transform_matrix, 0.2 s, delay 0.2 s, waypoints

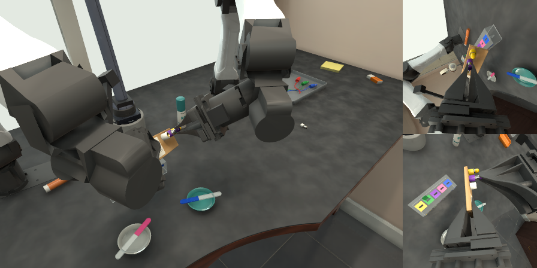R 275 -25 143, -29 64 -71, 44 75 50, 8. L 250 45 139, -45 -74 -50, 60 16 -78, 9. Camera 623 -146 447, -66 43 -61, 54 84 0
right matrix: -0.850 0.438 -0.293 0.275 0.162 0.747 0.645 -0.025 0.501 0.501 -0.706 0.143; gripper: 0.008
left matrix: -0.663 0.601 -0.446 0.250 0.648 0.163 -0.744 0.045 -0.375 -0.782 -0.498 0.139; gripper: 0.009

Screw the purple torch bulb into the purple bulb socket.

right matrix: -0.852 0.431 -0.297 0.274 0.160 0.755 0.636 -0.025 0.499 0.494 -0.712 0.144; gripper: 0.000
left matrix: 0.026 0.895 -0.444 0.250 0.545 -0.386 -0.744 0.045 -0.838 -0.223 -0.498 0.138; gripper: 0.004
